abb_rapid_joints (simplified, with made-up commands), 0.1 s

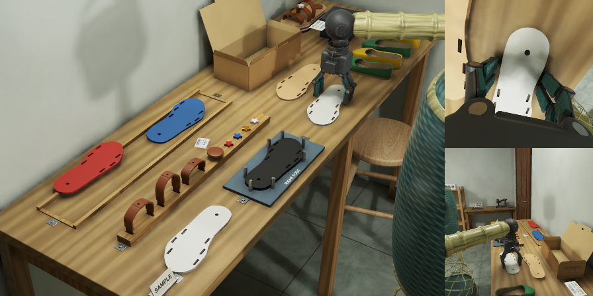R joints 146 97 31 118 -96 -90 120, 523 -578 15, -1 0 -100, -100 10 1, 84. Torso joints 558. Base. Camera 41 1175 1080, 36 -73 -58, -90 -44 0
MoveAbsJ [146.3,97.0,30.8,117.8,-96.4,-90.3,119.7], v10, fine, tool0;
g_MoveTo 84.4;
Set_torso [557.8];
Set_base [0.0,0.0,0.0];

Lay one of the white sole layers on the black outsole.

MoveAbsJ [146.3,97.0,30.9,117.8,-96.3,-90.4,119.6], v10, fine, tool0;
g_MoveTo 80.3;
